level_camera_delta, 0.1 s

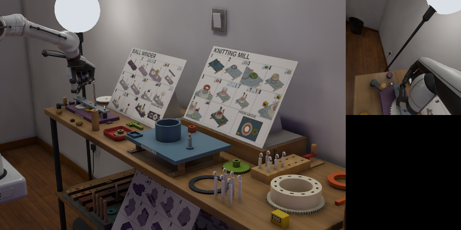R -446 567 2201, 0 100 -1, 17 1 99, 5, tips 25 47 154, 25 84 156, 9 63 91, -14 60 82, -31 58 74. Base. Camera 638, -1 30 96, 100 2 0

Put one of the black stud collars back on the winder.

R500504500500500500495t500503499i501497499m500500500r500500500l501500500 B500500500
